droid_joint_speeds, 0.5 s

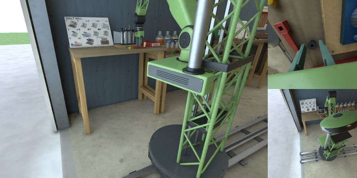R joints 18 40 112 0 28 -95, 758 -228 812, 0 0 -100, 97 -23 0, 40. Torso joints 560. Base. Camera -367 773 1018, 70 -59 -40, -64 -77 1

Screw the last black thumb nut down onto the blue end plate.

[0.00, 0.01, 0.00, 0.00, -0.01, 0.02, 1.00, 0.000, 0.000, 0.000, 0.000]
